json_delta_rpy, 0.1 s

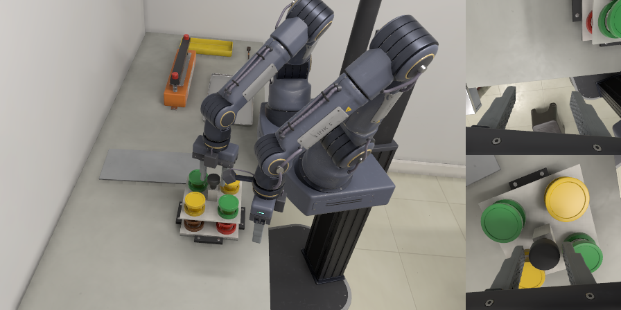R 373 118 156, 1 0 -100, -85 52 -1, 46. L 303 321 182, 0 0 -100, -47 -88 0, 66. Base. Camera 587 934 962, -23 -73 -65, -97 24 8

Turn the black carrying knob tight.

{"right": {"rotation": {"roll": 0.0, "pitch": 0.0, "yaw": 11.8}}}
